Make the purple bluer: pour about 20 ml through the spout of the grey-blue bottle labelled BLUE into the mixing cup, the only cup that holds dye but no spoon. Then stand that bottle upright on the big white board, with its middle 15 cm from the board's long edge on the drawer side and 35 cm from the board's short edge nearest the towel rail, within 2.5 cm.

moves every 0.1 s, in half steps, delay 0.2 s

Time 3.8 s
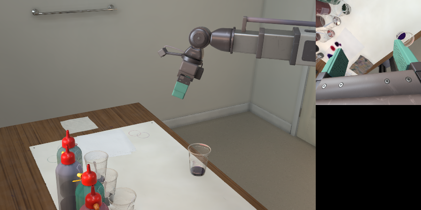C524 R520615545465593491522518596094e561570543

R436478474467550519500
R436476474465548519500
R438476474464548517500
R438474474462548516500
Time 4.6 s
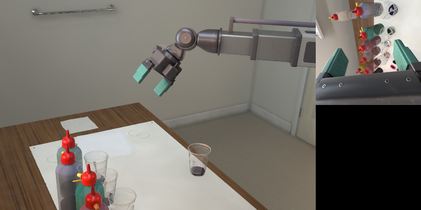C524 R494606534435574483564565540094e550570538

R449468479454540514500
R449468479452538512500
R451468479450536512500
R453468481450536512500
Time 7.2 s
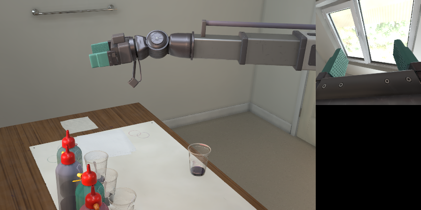C524 R457579520402517489511500401094e530571524

R500534500e500536500
R500542500e500540500
R500548500e498544500
R500554500e498546500
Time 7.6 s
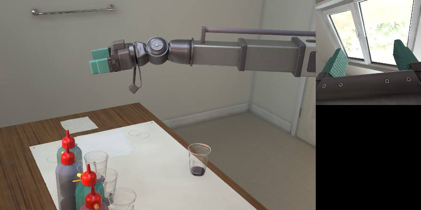C524 R457585520402517489511500401094e530578524

R500560500e498546500
R500558500e498546500
R500554500e498546500
R500552500e500546500
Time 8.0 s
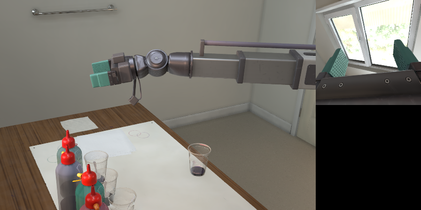C524 R457596520402519489511500401094e529588524

R500552500e498546500
R500552500e498546500
R500552502e498546500
R500552502e498546500
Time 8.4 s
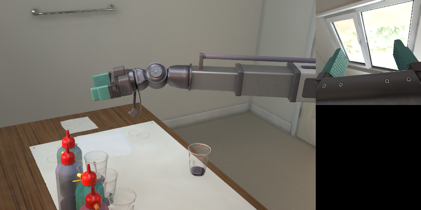C524 R457606520402519489511500401094e530598524

R500552500e498546500
R500552500e500546500
R500552500e498546500
R500554500e498546500
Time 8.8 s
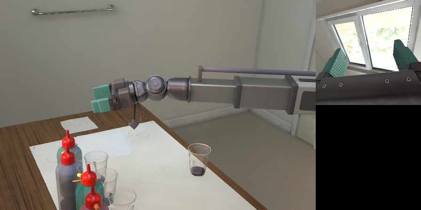C524 R457616520402519489511500401094e529608524

R500554500e498546500
R500554500e498546500
R500550500e500546500
R500552500e500546500
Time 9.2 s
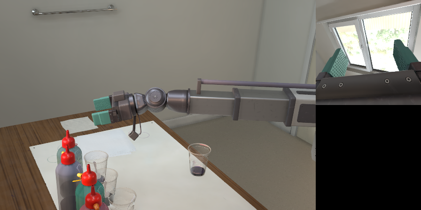C524 R457626520402519489511500401094e529618524

R500552500e500546500
R500554500e500546500
R500552500e500546500
R500552500e500546500
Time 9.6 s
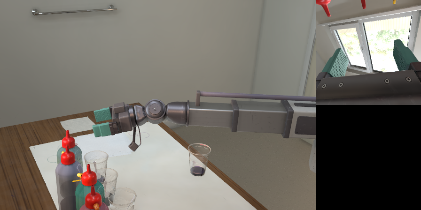C524 R457636520402519489511500401094e529628524

R500554500e498546500
R500552500e500546500
R500552500e500546500
R500554500e500546500
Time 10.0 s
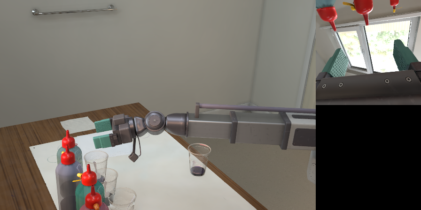C524 R457646520402519489511500401094e529638524

R500552500e500546500
R500552500e500546500
R500552500e500546500
R500554500e498546500
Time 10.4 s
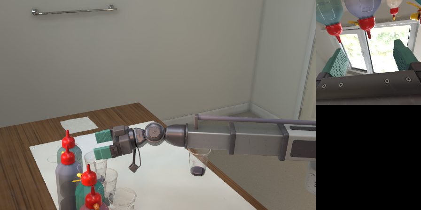C524 R457656520402519489511500401094e529648524

R500554500e500546500
R500550500e500546500
R500542500e500546500
R500534500e500540500
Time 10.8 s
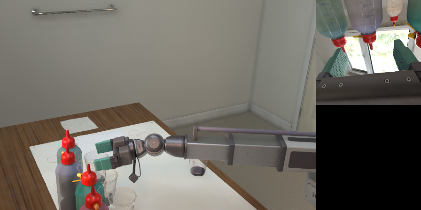C524 R457666520402519489511500401094e529658524

R500526500e500530500
R500516500e500518500
R500510500e500510500
hold
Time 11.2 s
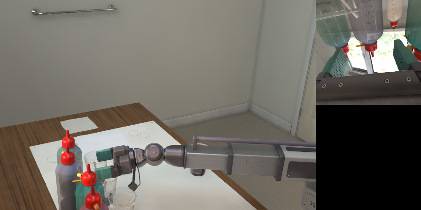C524 R457673520402517489511500401094e530665524

hold
hold
R490500498
R478500497
R458500495
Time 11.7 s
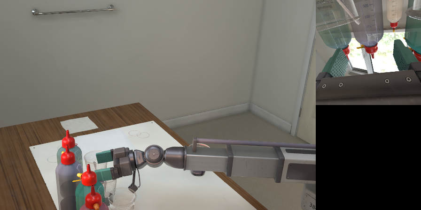C524 R457674520402517489511500401094e529665524

R442500491
R433504489500500498500
R434510492499500494500
R440514493500500492500
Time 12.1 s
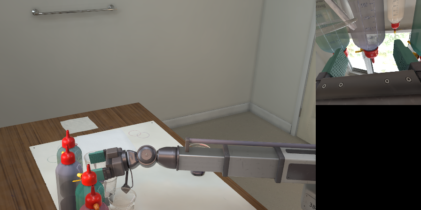C524 R447674518402517489511500401094e518665523

R448516495502500490500
R460514495502500492500
R468510497501500494500
R478506497
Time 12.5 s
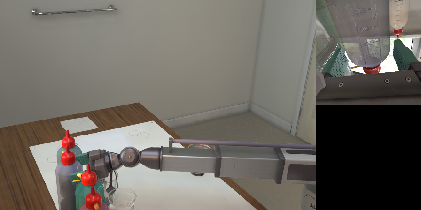C524 R435676517403523489511500401094e507665522

R486502499500500498500
hold
hold
R500500500500500500496
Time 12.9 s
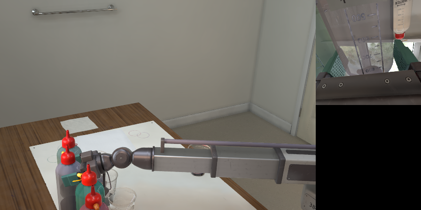C524 R431677517404525489512500401094e503665521

hold
R500500500500500500496
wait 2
R500500500500500500496
hold
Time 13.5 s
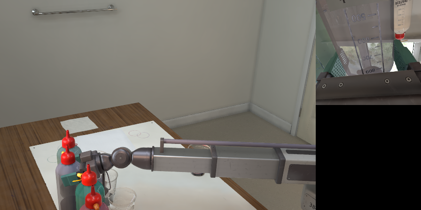C524 R431677517404525489512500401090e503665521

R500500500500500500496
hold
R500500500500500500496
hold
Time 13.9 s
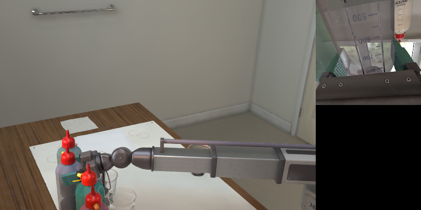C524 R431677517404525489511500401084e503665521

R500500500500500500496
R500500500500500500505
hold
hold
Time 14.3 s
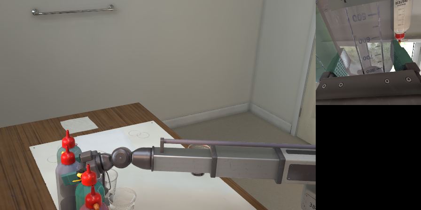C524 R431677517404525489511500401082e503665521

R500498500
R500488500e500488498
R500472500e500472498
R500456500e500458498
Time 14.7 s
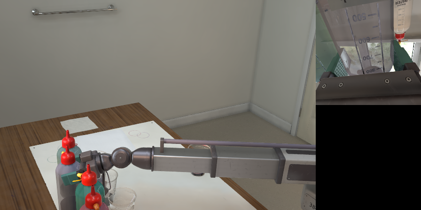C524 R431677517404525489512500401082e503665521

R500446500e502454498
R500438500e502452498
R502440500e502454498
R502446500e502454500
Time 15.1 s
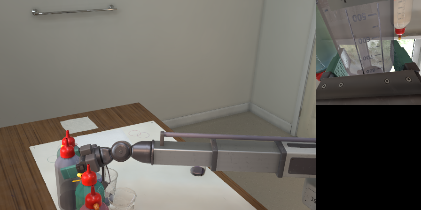C524 R431668517404525489511500401082e503655521

R500446500e500454500
R500446500e500454500
R500446500e500454498
R500446500e500454498
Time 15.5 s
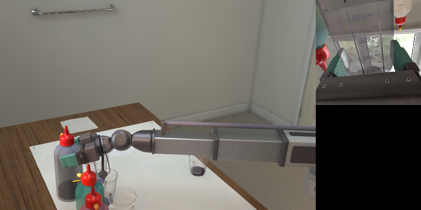C524 R431658517403524489511500401082e503645521

R500448500e500454498
R500448500e500454498
R502454500e500454500
R502468500e500462500
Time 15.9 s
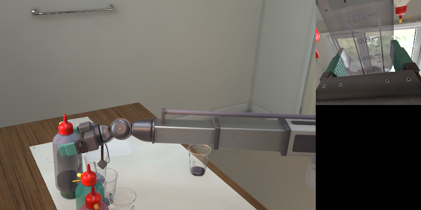C524 R431648517403524489511500401082e503635521

R500482500e498480500
hold
hold
hold
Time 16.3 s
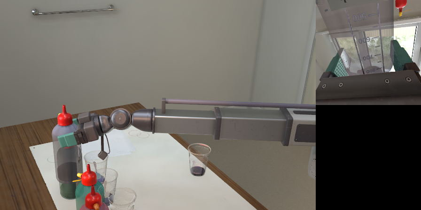C524 R431642517404526489511500401082e503630521

hold
R510498500
R522496503500500502500
R541494509501498504500
R558490515501496504500
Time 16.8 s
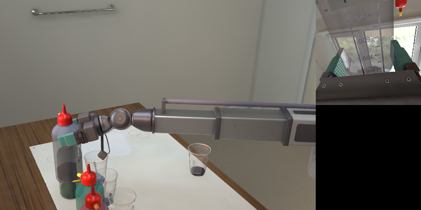C524 R432642517404525489512500401082e505630522

R578488525505492507500
R590488536507488508500
R594488549510484508500
R594488558514478509500
